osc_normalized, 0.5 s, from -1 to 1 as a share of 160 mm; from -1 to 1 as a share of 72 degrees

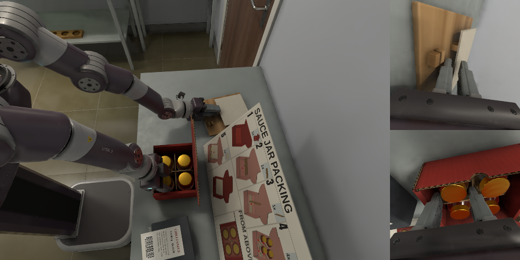R 488 -36 68, 32 -1 -95, 1 100 0, 50. L 699 250 29, 91 15 -38, 38 6 92, 15. Base. Camera 560 -226 734, 5 48 -87, 100 -9 1

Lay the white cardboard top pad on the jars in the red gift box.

[0.000, 0.000, 0.000, 0.000, 0.000, 0.000, -0.05, 0.055, 0.009, 0.005, 0.000, 0.000, 0.000, 0.67, 0.000, 0.000, 0.000]
